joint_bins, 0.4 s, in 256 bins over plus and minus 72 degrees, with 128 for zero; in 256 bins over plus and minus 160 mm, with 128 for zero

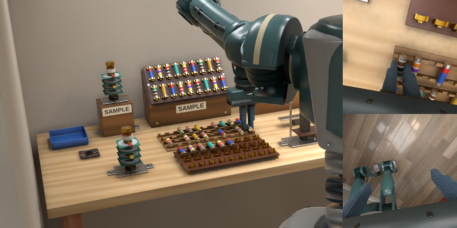R joints -6 118 27 128 124 -87 46, 306 -294 289, 0 0 -100, 0 -100 0, 110. L joints -62 127 21 85 118 -49 55, 459 447 25, 0 0 -100, -71 71 0, 11. Torso joints 374. Base. Camera -1017 -179 648, 81 48 -34, 49 -87 -7

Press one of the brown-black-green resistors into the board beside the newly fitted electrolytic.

128 128 128 128 128 128 128 255 148 120 118 146 119 124 137 0 128 128 128 128
